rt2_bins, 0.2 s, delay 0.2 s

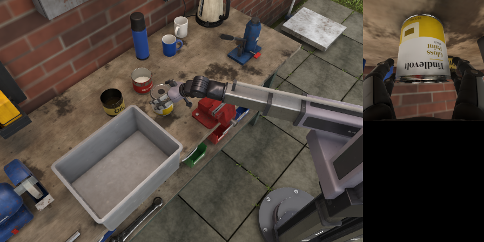R 363 848 98, 38 65 -66, -87 50 0, 121, tips 19 -69 147, 18 68 147, -18 68 147, -18 -68 147. Camera -460 781 1110, 56 -2 -83, -2 -100 1

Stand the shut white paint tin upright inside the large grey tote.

0 128 128 130 128 128 128 10 128 128 128 128 128 128 128 128 128 128 128 128
